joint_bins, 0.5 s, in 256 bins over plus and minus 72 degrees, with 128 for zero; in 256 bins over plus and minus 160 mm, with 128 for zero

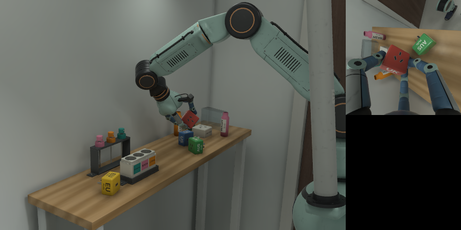R joints -28 36 82 -40 83 -36, 478 99 101, -4 -68 -73, 15 72 -67, 39, tips 0 -50 147, 12 11 147, -12 10 148. Torso joints 229. Camera -473 1055 480, 70 -66 -25, -68 -73 3

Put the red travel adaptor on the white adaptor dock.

132 127 133 120 127 93 43 128 128 128 128 128 128 128 128 128 128
